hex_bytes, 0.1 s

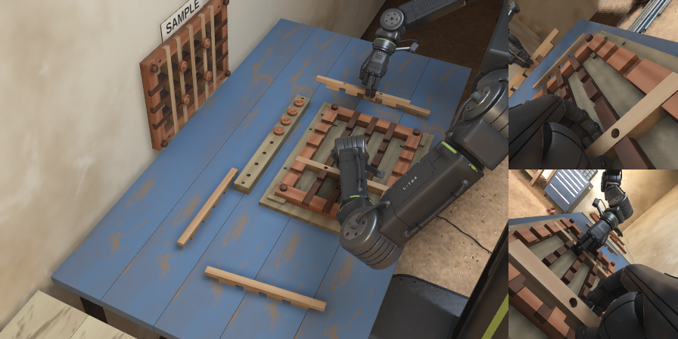R 349 995 1311, -15 97 -18, -43 -23 -87, 13, tips 13 25 104, 20 51 105, 6 51 105, -8 36 47, -18 35 43. L 278 1065 1037, -5 100 1, -43 -1 -90, 13, tips 13 -26 105, 20 -51 105, 5 -52 105, -8 -36 47, -18 -35 42. Base. Camera 1102, 1 71 71, 100 -1 0

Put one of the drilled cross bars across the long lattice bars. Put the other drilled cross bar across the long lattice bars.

800800800800800800FE380080080080080080080080080080080080080080080080680080A800800800FFA7DA89E8398107AC8228077C381C800800800800800800800800800
